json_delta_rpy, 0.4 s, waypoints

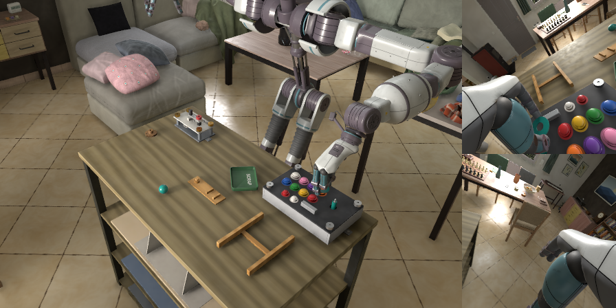R 419 -459 1313, -1 0 -100, 90 -44 -1, 119, tips 21 -14 152, 30 130 154, 6 130 155. L 550 641 1032, 1 0 -100, -100 -7 -1, 19, tips 22 -30 153, 23 -84 155, 9 -55 79. Base. Camera 1390 1165 1862, -52 -61 -60, -76 65 0

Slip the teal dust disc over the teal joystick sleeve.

{"right": {"position": {"x": 0.5, "y": 0.3, "z": -0.1}, "rotation": {"roll": -0.1, "pitch": 0.1, "yaw": 0.0}, "index": {"index_x": 0.0, "index_y": -0.1, "index_z": 0.0}}, "left": {"position": {"x": -20.2, "y": 40.3, "z": -26.7}, "rotation": {"roll": 0.0, "pitch": 0.0, "yaw": 0.5}, "grip": 0.04, "thumb": {"thumb_x": 1.2, "thumb_y": -14.8, "thumb_z": -2.6}, "index": {"index_x": 2.1, "index_y": 15.2, "index_z": -3.5}, "middle": {"middle_x": 0.0, "middle_y": -0.1, "middle_z": 0.0}}}
